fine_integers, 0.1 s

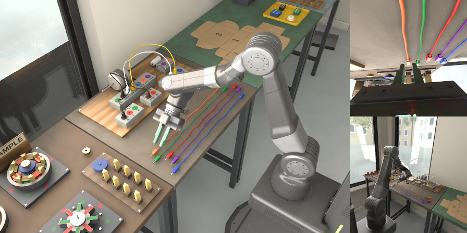R 530 222 858, 0 71 -71, -100 -1 0, 19. Base. Camera -48 845 1839, 44 -55 -71, -80 -60 -3
52979,22223,85751,-17669,17542,7277,1885,0,0,0

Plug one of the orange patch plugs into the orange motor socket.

52976,23734,84428,-17674,17533,7271,1886,-1,2,-1
